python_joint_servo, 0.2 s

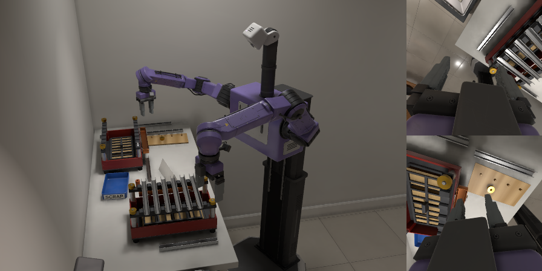R joints 124 107 75 100 -43 -140 135, 340 -601 1058, 1 -1 -100, -100 -3 -1, 42. L joints 141 18 17 64 5 -97 36, 601 301 1162, 0 0 -100, 0 -100 0, 94. Torso joints 782. Base. Camera 1298 1228 1975, -52 -72 -46, -81 59 -1
right.servo_j([2.168, 1.865, 1.309, 1.742, -0.756, -2.438, 2.356])
right.gripper.move(0.042)
left.servo_j([2.458, 0.313, 0.296, 1.113, 0.088, -1.701, 0.633])
left.gripper.move(0.094)
torso.move(0.782)
base.move(0.000, 0.000, 0.000)

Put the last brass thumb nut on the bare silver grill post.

right.servo_j([2.196, 2.073, 1.240, 1.975, -0.829, -2.420, 2.211])
left.servo_j([2.455, 0.312, 0.296, 1.112, 0.086, -1.699, 0.631])
